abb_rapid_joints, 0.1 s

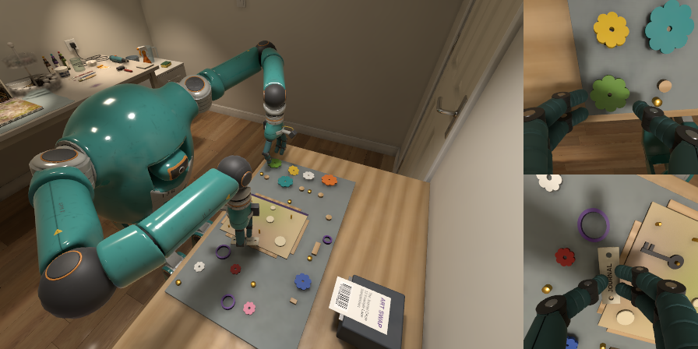R joints 111 56 -72 112 95 -89 -32, 452 -81 63, 0 1 -100, -40 92 1, 7, tips 0 -11 146, 12 13 147, -12 12 147. L joints 94 97 -64 136 -81 83 -34, 367 279 59, 0 0 -100, -12 -99 0, 51, tips 0 34 146, 12 -34 147, -12 -33 147. Torso joints 387. Base. Camera 690 -393 641, -36 64 -67, 88 47 -3
T_ROB_R: MoveAbsJ [110.6,55.6,-72.1,112.1,94.8,-89.3,-32.3], vmax, fine, tool0;
T_ROB_R: g_MoveTo 6.7;
T_ROB_R: Set_thumb [0.0,-11.3,145.7];
T_ROB_R: Set_index [11.5,12.6,146.6];
T_ROB_R: Set_middle [-11.5,12.5,146.6];
T_ROB_L: MoveAbsJ [94.3,96.9,-63.7,135.9,-81.1,82.9,-34.1], vmax, fine, tool0;
T_ROB_L: g_MoveTo 50.5;
T_ROB_L: Set_thumb [0.0,34.0,145.9];
T_ROB_L: Set_index [11.5,-33.8,147.0];
T_ROB_L: Set_middle [-11.5,-33.5,146.7];
Set_torso [386.7];
Set_base [0.0,0.0,0.0];

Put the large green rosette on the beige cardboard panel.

T_ROB_R: MoveAbsJ [112.0,53.8,-72.8,114.7,95.4,-88.8,-43.7], vmax, fine, tool0;
T_ROB_R: g_MoveTo 0.0;
T_ROB_R: Set_thumb [0.0,-5.2,143.1];
T_ROB_R: Set_index [11.5,8.5,145.1];
T_ROB_R: Set_middle [-11.5,8.3,145.2];
T_ROB_L: MoveAbsJ [94.6,97.0,-63.5,136.0,-80.9,83.2,-34.2], vmax, fine, tool0;
T_ROB_L: g_MoveTo 50.7;
T_ROB_L: Set_thumb [0.0,34.1,145.9];
T_ROB_L: Set_index [11.5,-33.9,146.9];
T_ROB_L: Set_middle [-11.5,-33.7,146.6];
Set_torso [385.3];
